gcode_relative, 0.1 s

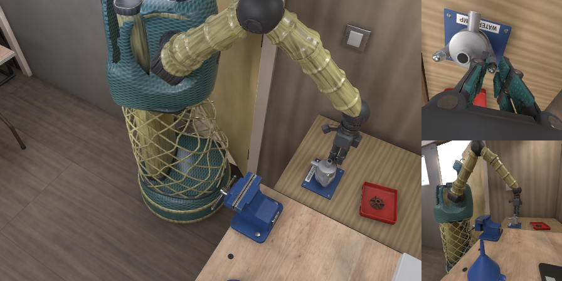R 720 -343 104, 0 1 -100, 37 93 1, 19. Base. Camera 468 -1265 1199, -15 62 -77, 97 23 0

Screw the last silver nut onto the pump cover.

G91 G1 X-0.6 Y-0.2 Z-0.3 A0.0 B-0.4 C12.3 S19.0
